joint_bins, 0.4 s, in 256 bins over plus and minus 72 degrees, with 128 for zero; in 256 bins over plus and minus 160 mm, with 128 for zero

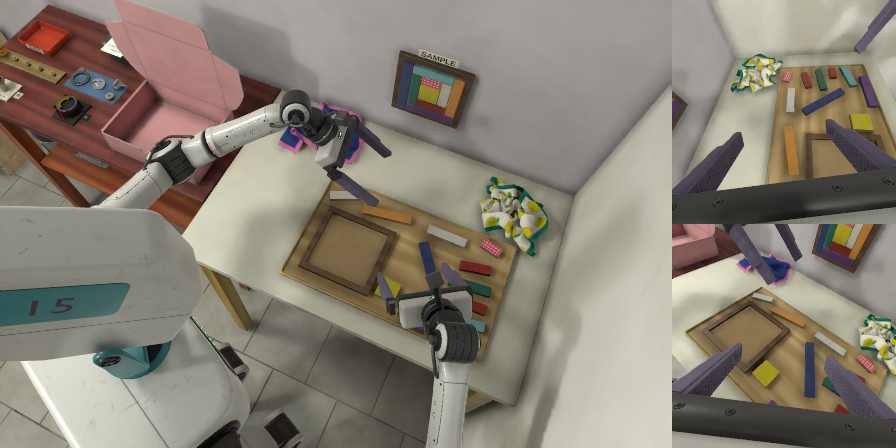R joints 47 48 -33 107 -99 72 -16, 543 -149 178, 41 61 -68, 83 -55 0, 128. L joints 66 28 -47 74 -101 68 -26, 662 76 180, 39 -62 -68, -85 -53 0, 128. Torso joints 334. Base. Camera 162 -316 1131, 32 34 -89, 74 -68 0

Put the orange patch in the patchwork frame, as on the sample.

129 128 128 128 128 129 128 255 129 128 128 128 128 128 128 255 116 128 128 128
